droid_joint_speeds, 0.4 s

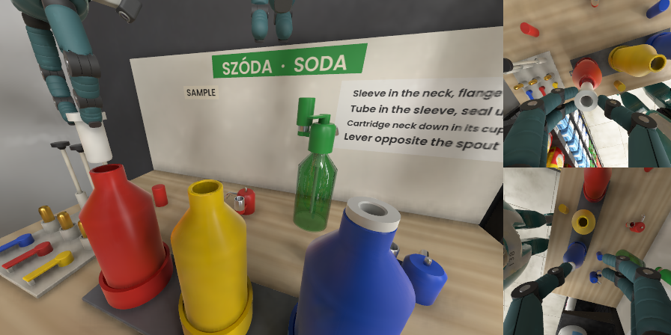R joints 137 48 -96 103 128 -78 75, 376 -22 366, 0 1 -100, 100 -1 0, 44, tips 0 -31 146, 12 30 147, -12 30 147. L joints 130 69 -110 112 -63 73 -72, 418 187 285, -1 0 -100, -65 -76 0, 26, tips 0 22 145, 12 -21 146, -12 -21 146. Torso joints 472. Base. Camera 200 -1 301, 93 -1 -37, -1 -100 0

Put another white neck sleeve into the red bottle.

[0.01, 0.00, 0.00, 0.00, 0.00, 0.00, 0.00, 0.65, 0.000, 0.000, 0.000, 0.000, 0.000, 0.000, 0.000, 0.000, 0.000, -0.09, -0.06, -0.11, 0.05, -0.12, -0.19, 0.05, 0.91, 0.000, 0.000, 0.000, 0.000, 0.000, 0.000, 0.000, 0.000, 0.000, -0.001, 0.000, 0.000, 0.000]
